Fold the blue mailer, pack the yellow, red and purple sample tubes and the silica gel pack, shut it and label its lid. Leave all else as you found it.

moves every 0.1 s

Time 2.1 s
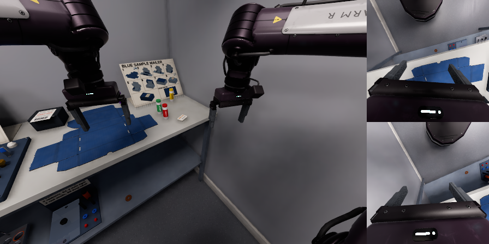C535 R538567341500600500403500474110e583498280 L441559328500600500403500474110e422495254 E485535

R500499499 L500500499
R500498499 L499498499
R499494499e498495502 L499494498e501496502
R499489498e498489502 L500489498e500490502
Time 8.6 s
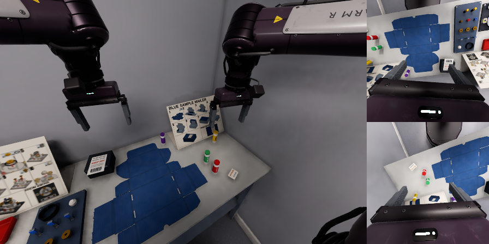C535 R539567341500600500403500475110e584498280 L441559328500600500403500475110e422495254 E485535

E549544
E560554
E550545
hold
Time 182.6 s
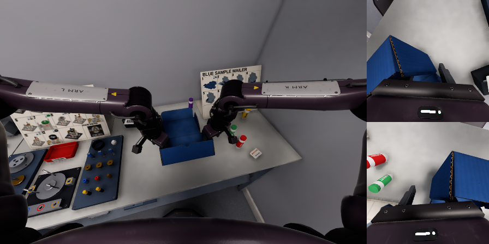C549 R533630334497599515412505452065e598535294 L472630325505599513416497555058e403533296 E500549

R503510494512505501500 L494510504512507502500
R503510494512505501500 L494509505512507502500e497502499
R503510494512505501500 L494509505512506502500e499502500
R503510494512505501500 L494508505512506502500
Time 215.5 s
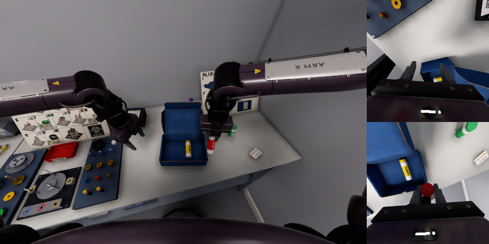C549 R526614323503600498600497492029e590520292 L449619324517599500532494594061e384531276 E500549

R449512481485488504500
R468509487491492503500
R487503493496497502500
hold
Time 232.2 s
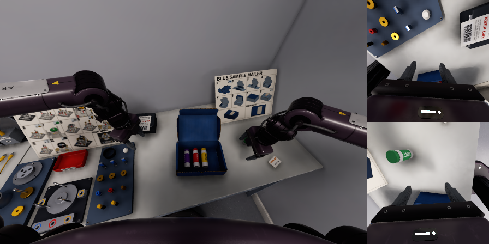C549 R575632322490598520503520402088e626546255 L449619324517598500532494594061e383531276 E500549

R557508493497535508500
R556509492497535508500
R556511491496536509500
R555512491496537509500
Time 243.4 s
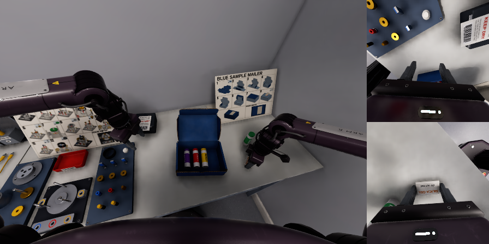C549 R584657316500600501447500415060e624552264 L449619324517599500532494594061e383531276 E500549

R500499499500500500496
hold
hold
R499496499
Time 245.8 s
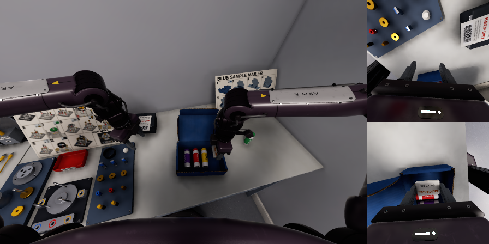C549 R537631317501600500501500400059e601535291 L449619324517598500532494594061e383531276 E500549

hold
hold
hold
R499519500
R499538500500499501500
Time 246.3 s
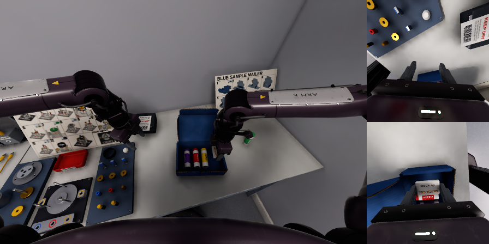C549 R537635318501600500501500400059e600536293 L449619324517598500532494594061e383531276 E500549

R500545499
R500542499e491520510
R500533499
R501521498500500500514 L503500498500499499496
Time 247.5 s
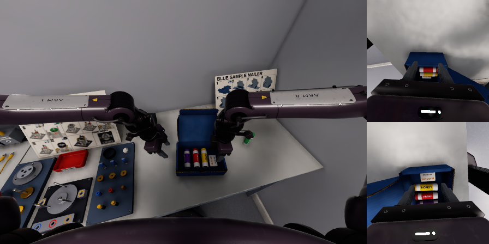C549 R537629318499600501502501400068e601534291 L483630318538593500504499600053e393539290 E500549

R496443521503501500500e490459490 L527507495499494494500
R495446527503500500500e486461491 L508501498500498498503
R494450533504500500500e483470495 L500499499
R494457539506500500500e484484502
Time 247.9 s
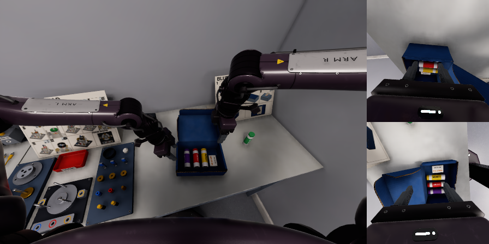C549 R535605330499600507501507400080e596517286 L490632317542591500499500600053e395542293 E500549

R493473547508500500500
R493491552510500500500 L500500499500500500497
R493513548510500500500
R494528539508500500500
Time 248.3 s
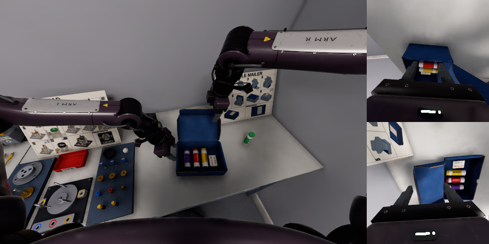C549 R532601352499598519501519402080e589517291 L490632317542591500499500600056e395542292 E500549

R497523523506500500500 L500499499
R499510508
R500502500
hold
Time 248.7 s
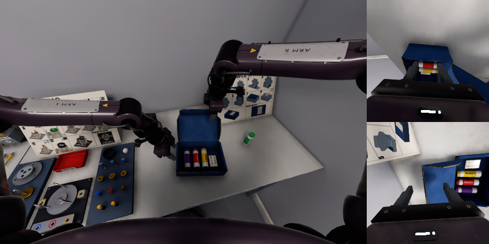C549 R531607358499597524501524403080e587521294 L490632317542591500499500600050e395542292 E500549

hold
hold
hold
hold
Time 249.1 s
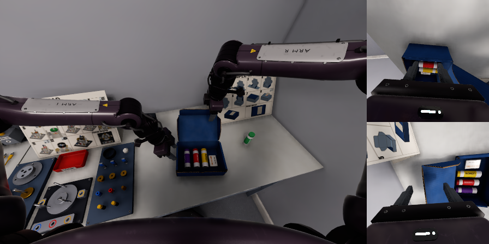C549 R531607358499597524501524403080e587521294 L490632317542591500499500600050e395542292 E500549

R498515498 L500507498
R495530498500500499500e491512510 L500514498
R492536497499500499500e488514512 L500514500
R491532496498500500500e490515511 L500510501
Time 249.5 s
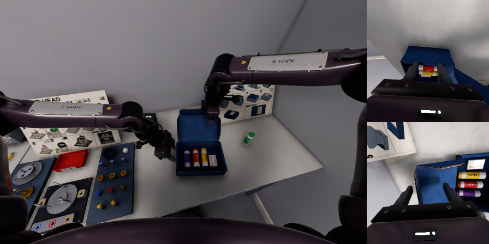C549 R529617358500597523502523403080e584525298 L490636317542591500499500600050e396544293 E500549

R495519496 L500509499
R498503494 L501509498
R497488484498499500500
R495479474495499500500 L500505498
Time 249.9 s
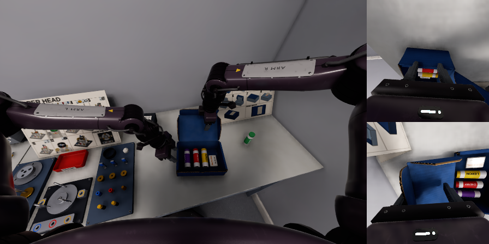C549 R527620355500598521502521402081e584526299 L490639317543590501499500600050e396546294 E500549

R493476469493500500500
R492478467492500500500 L500505498500499501500
R491480465491500500500e498488495
R491483464492500500500e495484494
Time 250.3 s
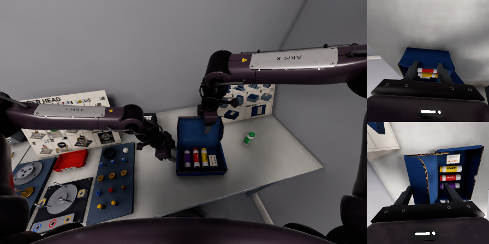C549 R523610341499599510502510401080e585521296 L490639318543590501498500600050e396546294 E500549

R491488462492500499500e495483493
R492492460492500499500e497490495
R491498460495500500500e501497498
R491503462e503501499
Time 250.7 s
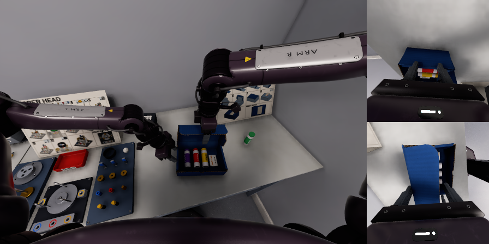C549 R519607324500600501501501400080e584516293 L490639318543590501498500600050e396546294 E500549

R492509462e501504502
R493514463e500506504
R496519466e499508505
R499521469499499500470
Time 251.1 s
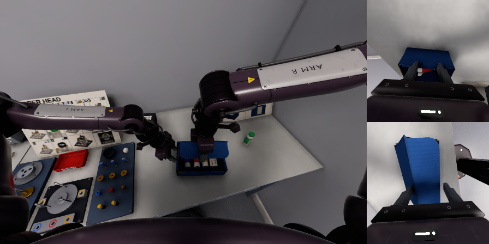C549 R516613308500600501501501400080e585518294 L490639318543590501498500600050e396546294 E500549

R500514481
hold
R501500499
hold
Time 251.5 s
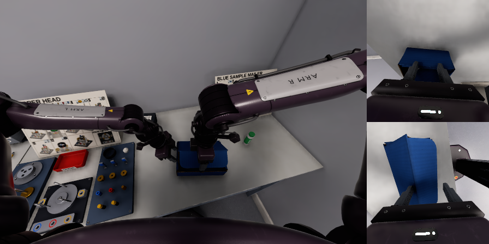C549 R516617304500600500502500400071e584520295 L490639318543590501498500600050e396546294 E500549

hold
hold
hold
R501500500
R501500507503500500500
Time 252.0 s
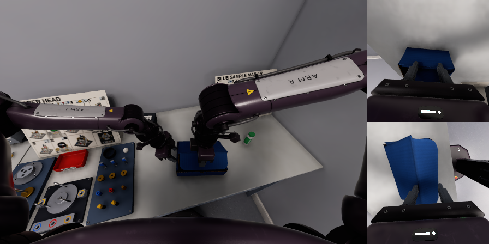C549 R516617304500600500502500400050e584520295 L490639318543590501498500600050e396546294 E500549

R500502513508500501500
R500510513516500501500
R501517509521500500500
R501517507
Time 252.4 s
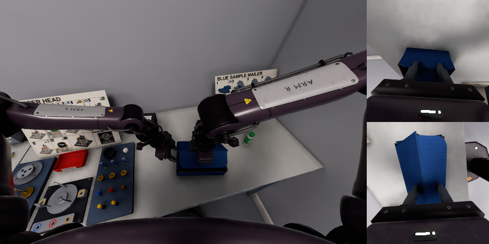C549 R516621309500598521502521402051e582520297 L490639318543590501498500600050e396546294 E500549

R501515508500500500500
R501512508494500500500
R501508506494500500500e500505502
R501505503496500500497e500502501
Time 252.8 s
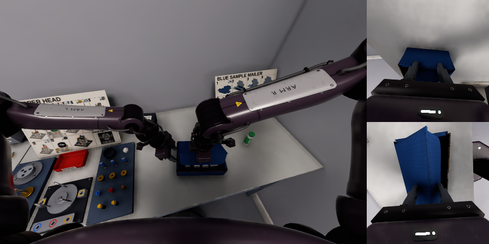C549 R516626312500599517502517401051e581523299 L490639318543590501498500600050e396546294 E500549

R501502501499500500503e500501501
R500501500500500500497
hold
hold
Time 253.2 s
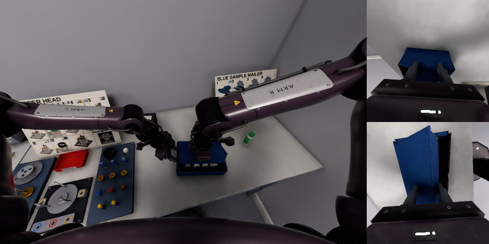C549 R516627313500599516502516401049e581523299 L490639318543590501498500600050e396546294 E500549

hold
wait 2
R501505497502500501504
R501509495504500501500
R501511493501500500500
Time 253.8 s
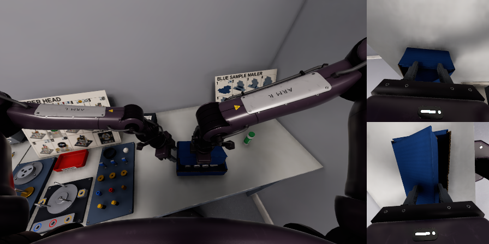C549 R516629312499598519502519402049e581524300 L490639318543590501498500600050e396546294 E500549

R501511492498500500500
R501509489499500500504
R501508488501500500496
R501508488499500500500
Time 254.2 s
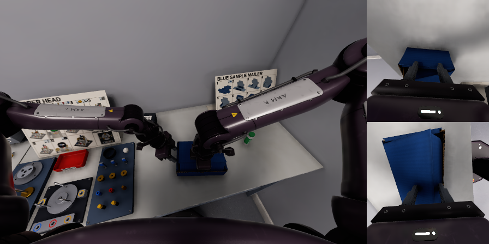C549 R516633307500598519502519402053e580527301 L490639318543590501498500600050e396546294 E500549

R501509490496500500500
R501510494491500500507
R501509499488500500500
R500507500487500500500
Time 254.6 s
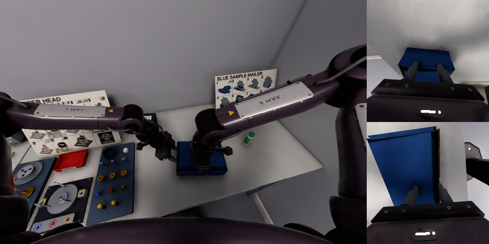C549 R516637306500600505502505400050e580530302 L490639318543590501498500600050e396546294 E500549

R500506498488500500500e498505502
R501505497489500500500
R501504497490500500500
R501503498493500500500
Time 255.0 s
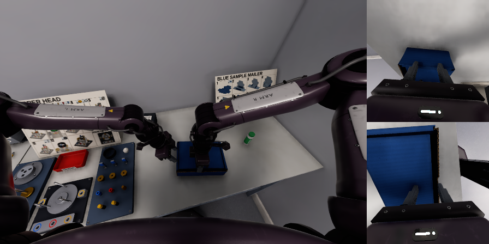C549 R516638305500599489502489401050e580532303 L490639318543590501498500600050e396546294 E500549

hold
R501503498
hold
hold
R501491498 L498482499502501499500
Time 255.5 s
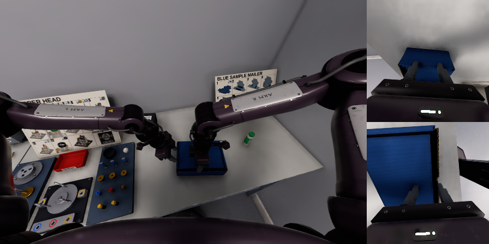C549 R516638305500599488502488401050e580532303 L490638317543590501498500600050e396546294 E500549

R501478498 L494462501506503497480e484484483
R500471498 L486469508516507489500e464496464
R500473497 L476490513526510481500e451518444
R499484498 L469501517532508480500
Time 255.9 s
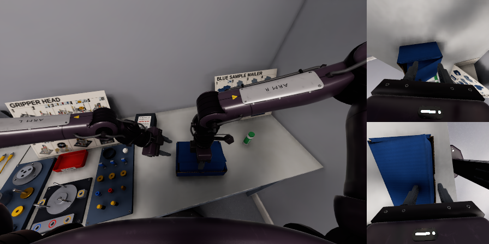C549 R516627305500599488502488401050e582527300 L482628322561577519506471595047e381546278 E500549

R498494499 L467503519536503483500
L467503521537496489500
L466503522536489494500
L465504522533482501500e496519477
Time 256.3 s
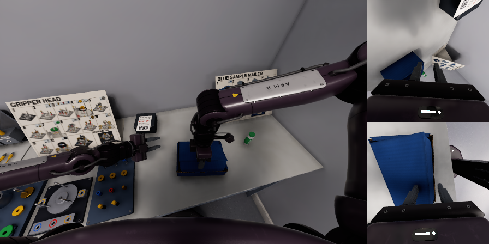C549 R516626305500599488502488401050e583526299 L468630332566546559493426566030e370557254 E500549

L464504522529476507500
L463504522522472513500
L463503522516469517500e512528527
L465504521508468520500
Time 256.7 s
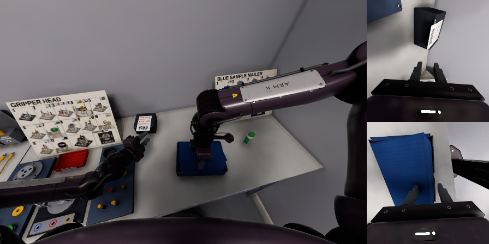C549 R516627305500599488502488401050e583526300 L451632342525534591490407537030e372566257 E500549

L468505518500469521500
L480502511497478515500
L492501504498489507500
hold
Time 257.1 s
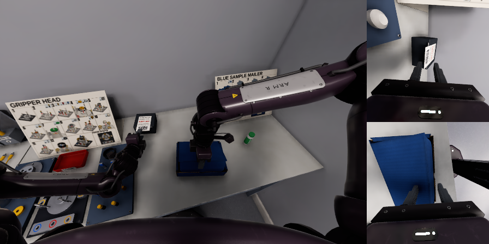C549 R516627305500599488502488401050e582526299 L443633346494538592498407538030e378575268 E500549

hold
hold
hold
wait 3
L502499499
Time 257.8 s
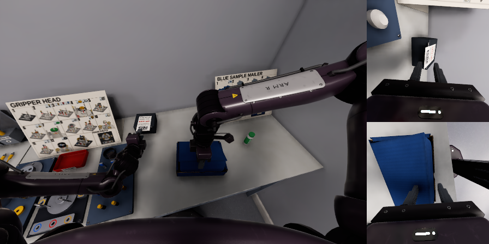C549 R516627305500599488502488401050e583526299 L443633347494537593497407537030e379575269 E500549

hold
L502499499
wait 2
R501507497505500500504
R502514496511500500500
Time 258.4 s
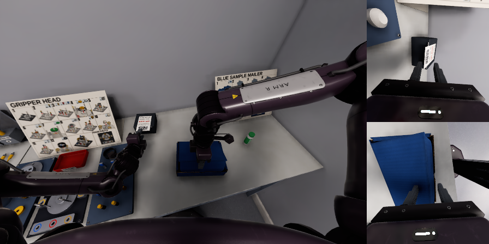C549 R516628305500600491502491400050e582527299 L443633347494537593497407537030e379575269 E500549

R502516494512501500500
R501515495512501500500
R501516496511500500500
R501516496509500500500 L501499499
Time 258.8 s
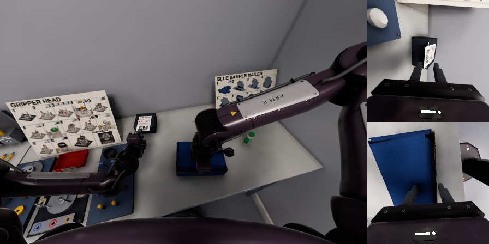C549 R516635303500600509501509400054e580529302 L443633347494537593497407537030e379575269 E500549

R501517497507500500500e490507506
R501516498505500500483e491506505
R501510499503500500500
R501504500
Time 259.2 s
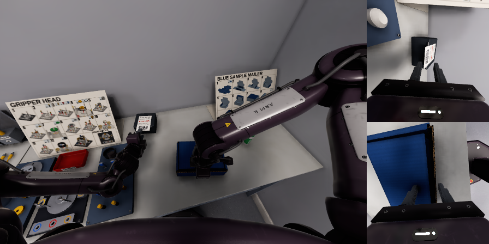C549 R516640303500598518501518402049e576531304 L443632347494537593497407537030e379575269 E500549

R501504499
R501505500
hold
hold
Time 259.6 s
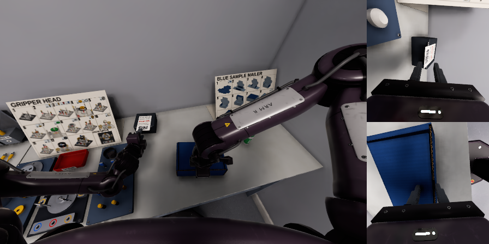C549 R516640304500598519501519402039e576531304 L443632347494537593497407537030e379575270 E500549

hold
R502506498498499500511
R502506497
R502506496498500500500
R502506494
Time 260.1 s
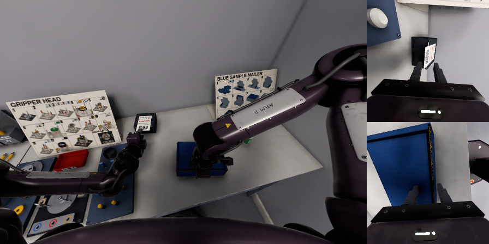C549 R516640303500598519501519402050e576531304 L443632347494537593497407537030e379575269 E500549

hold
R502504496
R502499497
R502492497
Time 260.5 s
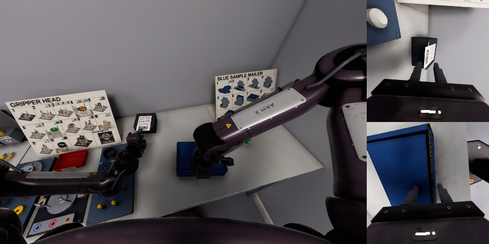C549 R517640302500598518501518402050e577531303 L443632347494537593497407537030e379575269 E500549

R501487499
R501486500
R501490499
R501496499
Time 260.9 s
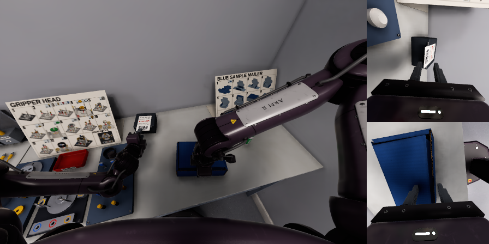C549 R517635302500598517501517402050e578528302 L443632347494537593497407537030e379575269 E500549

hold
hold
hold
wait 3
R501500498
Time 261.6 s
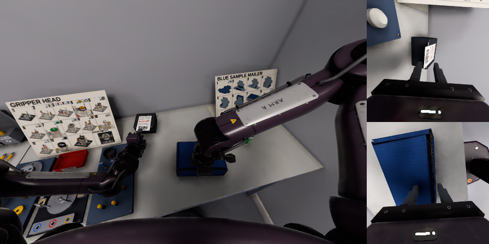C549 R517635303500598517501517402050e578528302 L443632347494537593497407537030e379575269 E500549

hold
hold
hold
R501495500
R501490500
